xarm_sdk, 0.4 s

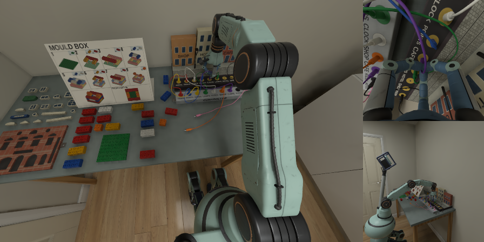R 625 -43 63, 0 0 -100, 100 -7 0, 0, tips 0 -10 133, 4 2 133, -8 5 133. Base. Camera 51 202 552, 49 -6 -87, -12 -99 0
arm.set_servo_cartesian([625.1, -42.8, 63.0, -179.9, 0.2, 85.9])
arm.set_gripper_position(1)
arm.move_thumb(0.0, -10.0, 132.9)
arm.move_index(3.9, 2.2, 132.8)
arm.move_middle(-8.3, 5.1, 133.0)
base.move(0.0, 0.0, 0.0)

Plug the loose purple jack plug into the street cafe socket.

arm.set_servo_cartesian([625.4, -43.2, 55.7, -179.9, 0.2, 86.0])
arm.set_gripper_position(0)
arm.move_thumb(0.0, -2.9, 128.7)
arm.move_index(-3.1, -1.8, 126.4)
arm.move_middle(0.7, 0.1, 127.0)
base.move(0.0, 0.1, 0.0)
